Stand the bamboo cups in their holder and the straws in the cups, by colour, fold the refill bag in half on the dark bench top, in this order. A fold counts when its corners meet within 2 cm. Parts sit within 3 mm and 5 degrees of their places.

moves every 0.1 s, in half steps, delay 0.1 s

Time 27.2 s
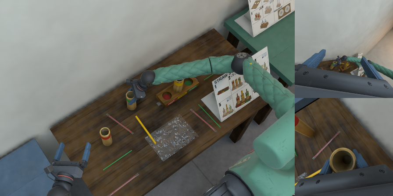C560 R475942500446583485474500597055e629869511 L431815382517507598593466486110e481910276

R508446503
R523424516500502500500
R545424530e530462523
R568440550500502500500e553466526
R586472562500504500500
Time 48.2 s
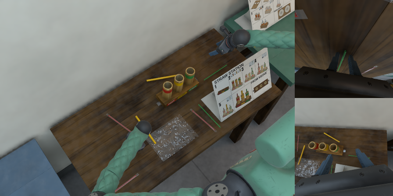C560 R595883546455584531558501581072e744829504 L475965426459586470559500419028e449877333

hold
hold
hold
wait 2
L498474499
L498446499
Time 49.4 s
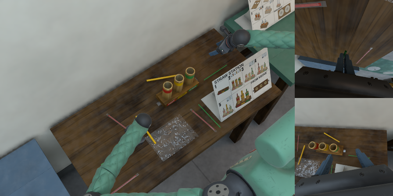C560 R595883546455584531558501581072e744829504 L475939426459586471559500419005e445868330

L500368500
L508370506502498497500
L518374519506498495500e484434533
L542402547513496487500e483412561
L567430577520492480500e488402581
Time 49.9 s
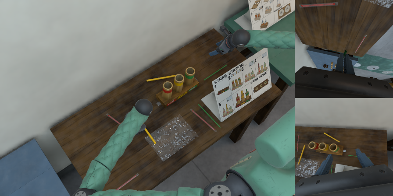C560 R595883546455584531558501581072e744829504 L477905430462588473559502420005e440853331

L582458596526490477500e496406590
L587476603528490474500e506446583
L592482607529490472500e516494578
L592484607532490472500
L589484604532490472500
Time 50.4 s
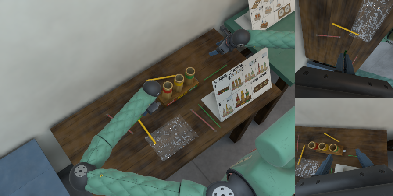C560 R596883546455584531558501581072e744829504 L499896456483598493567506426005e440836352

L590484605532490472500
L590482605531492473500
L592482607531492473500
L591482608531490473500e537540569
L589480607531490473500
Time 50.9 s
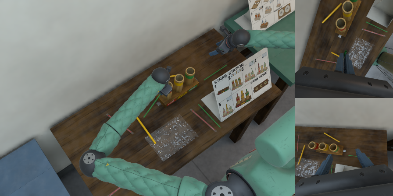C560 R595883546455584531558501581072e744829504 L523892485507598519575508434005e447845369

L592478609532490472500
L588478606532490474500
L591478608534490473500
L589476607532490472500
L587478603531490473500
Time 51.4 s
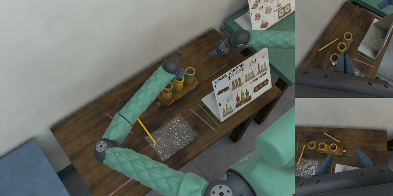C560 R595883546455584531558501581072e744829504 L547886514526585546582506443005e458855386

L584478600530490475500
L571478585527492478500e560544554
L560482569523494480500
L545486553518494486500
L535490540513494490500
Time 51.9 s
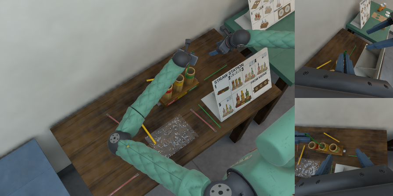C560 R596883546455584531558501581072e744829504 L566881538538566565586501449005e472867399

L517492521508496493500
hold
hold
hold
hold
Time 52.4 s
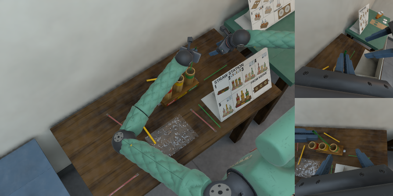C560 R595883546455584531558501581072e744830504 L569880542538562569587500451005e476870403

L501498498
L501514498
L500540497
L499566494
L499582494
L500588497503500500500
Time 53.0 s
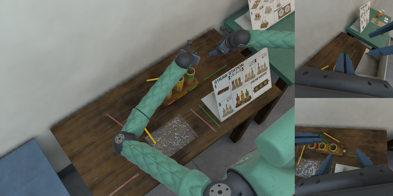C560 R596883546455584531558501581072e744830504 L569889542538562569587500451005e477875401

L500592497e522542492
L501588496
L500576497
L500564497
L501546496
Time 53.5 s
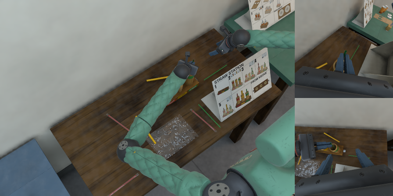C560 R595883546455584531558501581072e744829504 L569912542539561569587500451005e481886396

L501524496
L501510496
hold
hold
hold
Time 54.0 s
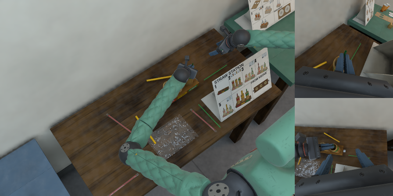C560 R595883546455584531558501581072e744829504 L569919542539561570587501451005e483889395

L500502497497500500522
hold
hold
hold
hold
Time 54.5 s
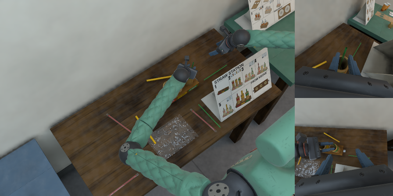C560 R595883546455584531558501581072e744830504 L569920542539561569587500451027e483889395

hold
hold
L500496497
hold
hold
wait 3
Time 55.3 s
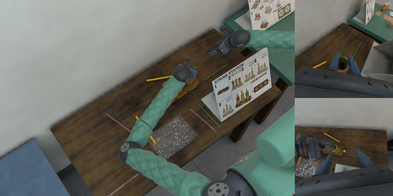C560 R595883546455584531558501581072e744829504 L569920542538562569587500451027e483889395

L499494494
hold
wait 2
L490476477
L477452457
L470422444e456468476
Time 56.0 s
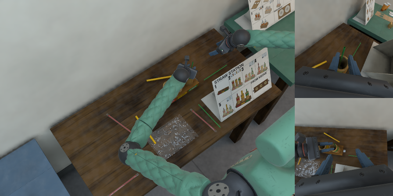C560 R595883546455584531558501581072e744829504 L568918541538562569587500451027e481889394

L477402439500496500500e456462479
L501396433494484501500
L535410426488470499500
L558428418486458499500
L567452413483452499500
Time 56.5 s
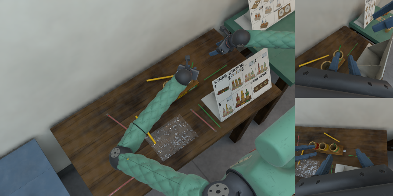C560 R595883546455584531558501581072e744829504 L567895524530564570592498462027e473884388

L571476408483448499500e559530545
L571492405483446499500
L571504401481446498500e571526555
L573516399481446498500e551478572
L569536404483448499500e532438583
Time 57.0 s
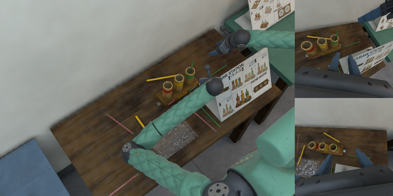C560 R596883546455584531558501581072e744830504 L585890500499575566600494508027e487891398

L564562411483452499500e529428580
L554590423484462501500e526432571
L542608439487470500500e523432561
L530620455490476500500e520432556
L523626464493482499500e527430556
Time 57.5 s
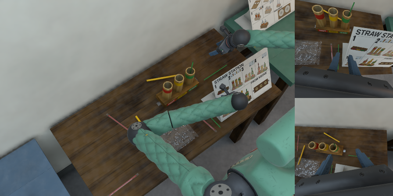C560 R596883546455584531558501581072e743830504 L601909479477582552589497546027e493875416

L519620469493486499500e532448550
L516608472493488499500e538492529
L514596475496490499500e536502523
L512574479497492498500e531506516
L508554483497494498500e521514506
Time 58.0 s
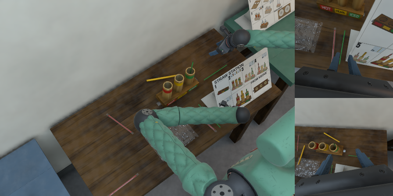C560 R596883546455584531558501581072e743830504 L606940472470585544582499557027e502865427

L505540486497494500500
L503518492
hold
hold
hold
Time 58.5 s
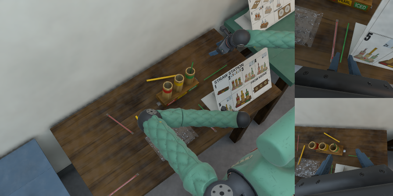C560 R595883546455584531558501581072e743830504 L607949470468585541579500561027e505868428

L492522504
L486546512
L485558513
L487556510
L492546504e505518494
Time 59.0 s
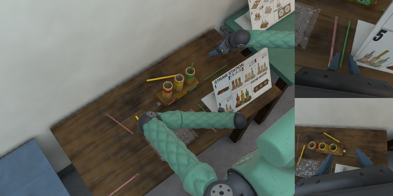C560 R595883546455584531558501581072e743830504 L605959473468585541579500561027e505872426

L497530500e507512498
L500512497e506506499
L501502496
L500498497
hold
L500498497500500500474
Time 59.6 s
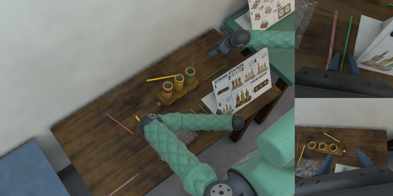C560 R596883546455584531558501581072e743829504 L604965473468585541580500561027e506875425

hold
hold
hold
hold
hold
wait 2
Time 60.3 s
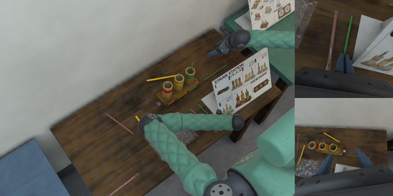C560 R595883546455584531558501581072e743829504 L604965473468585541580500561005e506875425

hold
L498498499
hold
L498500499
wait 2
L498476499
L498448499
L500416497e485458513
L500398497e485450516
L501380498500500500500e484440518
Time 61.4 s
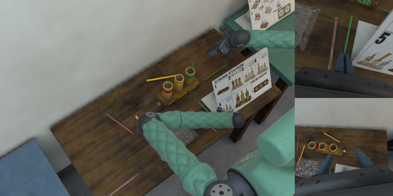C560 R595883546455584531558501581072e743830504 L604956473469586541580500561005e504870426

L501374498e485440516
L500372497e485436516
L500372497e486438515
L499370502500498497500e484438511
L494374508499494494500e485444506
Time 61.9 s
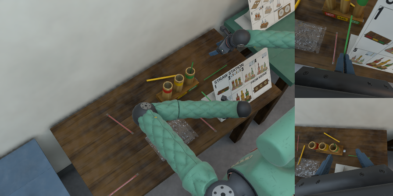C560 R595883546455584531558501581072e744830504 L604923473469586541580500560005e499854430

L484392523495486484500
L477412540495478471500
L468440551494472462500
L465462559493468459500
L468476558492468458500
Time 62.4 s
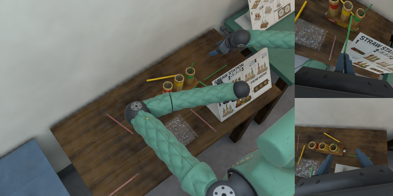C560 R595883546455584531558501581072e743830504 L599897482481592534568488572005e490848425

L469474560492468458500
L469472560492468458500e480542467
L469472560492466458500e485540471
L471472561495468458500
L468472561495468458500
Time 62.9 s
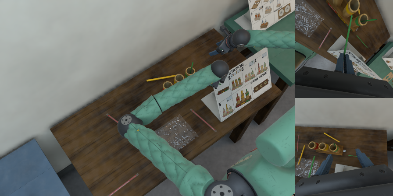C560 R596883546455584531558501581072e744830504 L591891498509597524536474590005e483859416

L468470561492468458500
L469468560493468459500
L469468562493468459500
L469468562493468459500
L469468562493468459500
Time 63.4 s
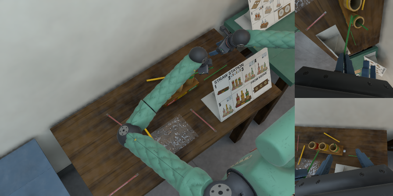C560 R595883546455584531558501581072e744830504 L582883515538589525497474597005e482870410

L468468561492466458500
L468466561493468459500
L470468558494470462500
L472472552496474466500
L475476542496478472500
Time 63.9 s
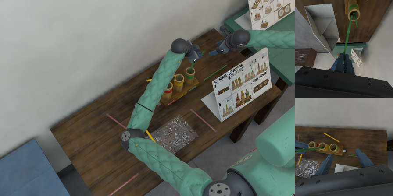C560 R595883546455584531558501581072e744830504 L574875533560573533462489592005e486878408

L481480531497482478500
L487484523498488483500
L491490511499494492500
L497494500
hold
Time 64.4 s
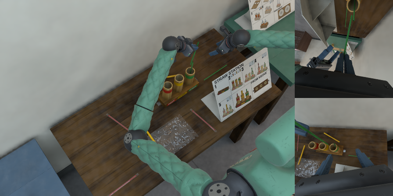C560 R595883546455584531558501581072e744830504 L569872541567562540449500586005e489882408

hold
hold
hold
L501494496
hold
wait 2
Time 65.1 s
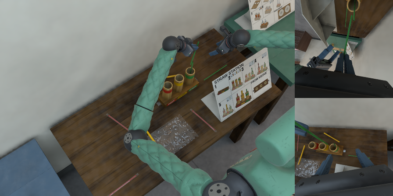C560 R595883546455584531558501581072e744830504 L569871541567562540449500586005e489881408

L501526496
L501558496
L501582496
L500592497
L500598497500498500500
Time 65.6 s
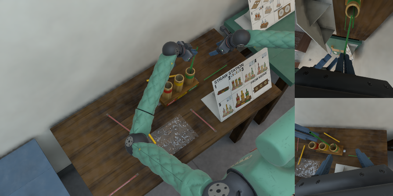C560 R595883546455584531558501581072e744830504 L570885541567562540449500586005e490886406

L498594496
L498596496
L500596497
L501584496
L500574497
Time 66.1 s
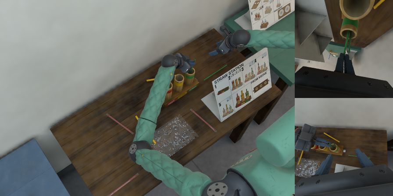C560 R595883546455584531558501581072e744830504 L570911541567562540448500586005e495898400

L500558497
L500538497
L501518496
hold
hold
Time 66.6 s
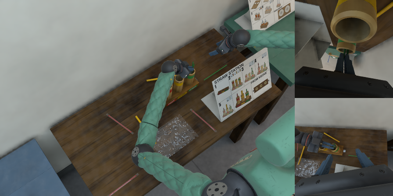C560 R595883546455584531558501581072e744830504 L570923541567562540448500586005e498903397

hold
L500496497500500500522
hold
hold
hold
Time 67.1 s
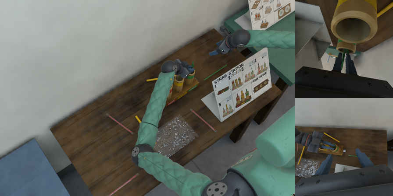C560 R595883546455584531558501581072e744830504 L570923541567563540448500586023e498903397

hold
hold
L498496496
hold
hold
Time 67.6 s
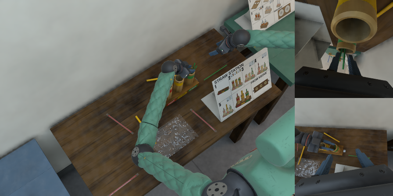C560 R595883546455584531558501581072e744830504 L570923541567562540448500586027e497903397

hold
Re492490507
Re491482508
Re491480508
Re491480508
Re487474510
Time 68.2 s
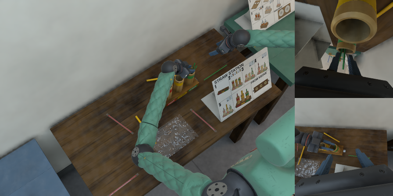C560 R595883546455584531558501581072e744826504 L570923541567562540448500586027e497903397

Re491478508
Re488482509
Re487476510
Re487478510
Re485478509 Le509498512
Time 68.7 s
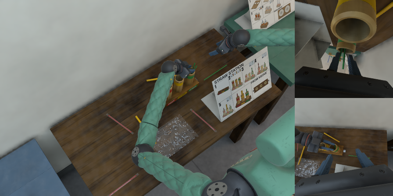C560 R595883546455584531558501581072e743819505 L570923541567563540448500586027e498902397

Re485476509 Le509496512
Re485476509
Re485476509 Le516502512
Re483474509
Re483476509
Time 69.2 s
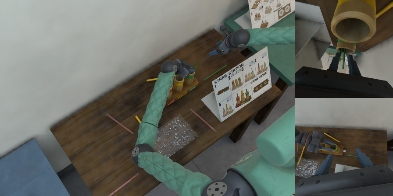C560 R595883546455584531558501581072e742812506 L569923541567562540448500586027e498902397

Re480472510
Re480472510
Re484472508 L500498497
Re481470508
Re481468508
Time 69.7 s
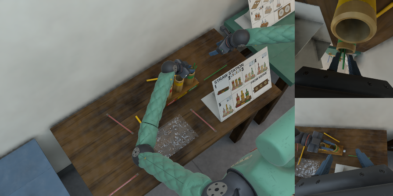C560 R595883546455584531558501581072e741805506 L570923541567562540448500586027e498903397

Re474464510
Re478464508
hold
hold
hold
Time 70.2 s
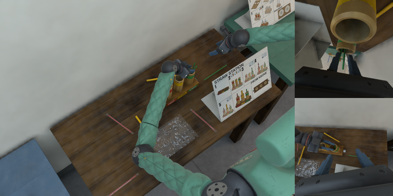C560 R595883546455584531558501581072e739797506 L570923541567562540448500586027e498903397

hold
R501512498498514499460e482510514 L481476485
R503530502494528498460e474524520 L460452474
R502546504490540497460e464540527 L444422464
R502554507488548496460e456538531 L441410459502504504500
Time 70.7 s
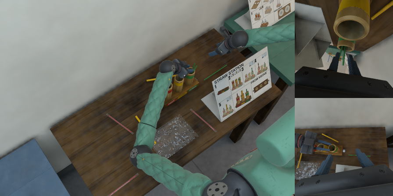C560 R596887546459585533566502575071e737800508 L566919538567563540448500586027e494902395

R504560508487552497469e447526532 L427422444506514515500
R507562508487552497500e443520532 L415448427510526526500
R507564508488554496500e436518534 L403466413514534534500
R506562505488556496500e434518533 L403476410513536538500
R506562505488554496500e430518532 L404482408513536538500
